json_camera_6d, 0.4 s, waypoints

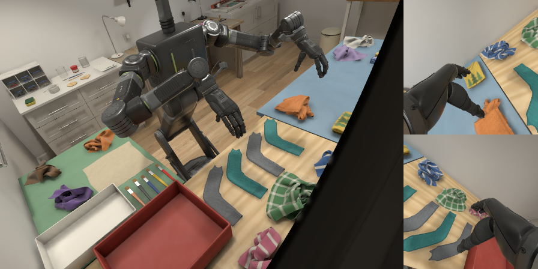R 100 -34 828, 16 75 64, 68 39 -63, 96, tips 15 -12 123, 21 106 124, 4 106 125, -13 107 122, -28 104 102. L 473 -277 1030, 17 75 64, -68 -38 63, 96, tips 15 12 123, 21 -106 124, 4 -106 125, -13 -107 122, -28 -104 102. Base. Camera 1619, -17 -75 -64
{"right": {"position": [0.100, -0.034, 0.828], "rotation": [0.719, -0.536, 0.443, 0.675, 0.388, -0.628], "gripper": 0.096, "thumb": [0.015, -0.012, 0.123], "index": [0.021, 0.106, 0.124], "middle": [0.004, 0.106, 0.125], "ring": [-0.013, 0.107, 0.122], "little": [-0.028, 0.104, 0.102]}, "left": {"position": [0.473, -0.277, 1.030], "rotation": [-0.718, 0.537, -0.443, -0.675, -0.382, 0.631], "gripper": 0.096, "thumb": [0.015, 0.012, 0.123], "index": [0.021, -0.106, 0.124], "middle": [0.004, -0.106, 0.125], "ring": [-0.013, -0.107, 0.122], "little": [-0.028, -0.104, 0.102]}, "base": [0.000, 0.000, 0.000]}

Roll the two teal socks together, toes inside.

{"right": {"position": [0.165, -0.038, 0.863], "rotation": [0.719, -0.537, 0.441, 0.675, 0.385, -0.630], "gripper": 0.077, "thumb": [0.015, 0.003, 0.124], "index": [0.021, 0.090, 0.126], "middle": [0.004, 0.091, 0.125], "ring": [-0.013, 0.092, 0.122], "little": [-0.028, 0.096, 0.106]}, "left": {"position": [0.440, -0.242, 1.060], "rotation": [-0.812, 0.473, -0.341, -0.558, -0.461, 0.690], "gripper": 0.077, "thumb": [0.015, -0.003, 0.124], "index": [0.021, -0.090, 0.126], "middle": [0.004, -0.091, 0.125], "ring": [-0.012, -0.091, 0.122], "little": [-0.028, -0.096, 0.106]}, "base": [0.000, 0.000, 0.000]}
